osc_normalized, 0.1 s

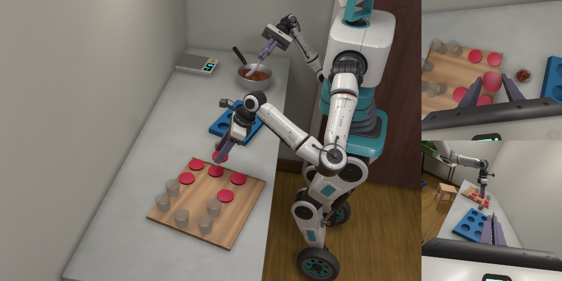R 415 -39 224, 18 95 -24, 91 -8 40, 3. L 409 475 88, 41 12 -90, 28 -96 -1, 57. Base. Camera 11 1566 1091, 29 -72 -63, -93 -37 1

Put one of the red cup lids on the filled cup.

[0.000, 0.000, 0.000, 0.000, 0.000, 0.000, 1.00, -0.027, -0.135, 0.005, 0.000, 0.000, 0.000, 0.14, 0.000, 0.000, 0.000]
